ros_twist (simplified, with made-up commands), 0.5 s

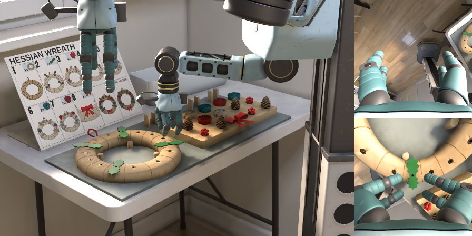R 294 -261 74, 0 0 -100, 19 -98 0, 35, tips 19 -26 110, 19 26 110, -19 25 110, -19 -26 110. L 427 307 442, 0 0 -100, 0 -100 0, 112, tips 19 66 131, 19 -66 131, -19 -66 131, -19 66 131. Base. Camera 341 1297 754, -4 -93 -37, -100 5 -1

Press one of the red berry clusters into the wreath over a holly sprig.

right_twist: {linear: {x: -0.001, y: 0.000, z: 0.009}, angular: {x: 0.00, y: 0.00, z: 0.00}}
right_gripper: {position: 0.035}
right_thumb: {thumb_x: 0.000, thumb_y: 0.000, thumb_z: 0.000}
right_index: {index_x: 0.000, index_y: 0.000, index_z: 0.000}
right_middle: {middle_x: 0.000, middle_y: 0.000, middle_z: 0.000}
right_ring: {ring_x: 0.000, ring_y: 0.000, ring_z: 0.000}
left_twist: {linear: {x: 0.000, y: 0.000, z: 0.000}, angular: {x: 0.00, y: 0.00, z: 0.00}}
left_gripper: {position: 0.112}
left_thumb: {thumb_x: 0.000, thumb_y: 0.000, thumb_z: 0.000}
left_index: {index_x: 0.000, index_y: 0.000, index_z: 0.000}
left_middle: {middle_x: 0.000, middle_y: 0.000, middle_z: 0.000}
left_ring: {ring_x: 0.000, ring_y: 0.000, ring_z: 0.000}
cmd_vel: {linear: {x: 0.000, y: 0.000}, angular: {z: 0.000}}
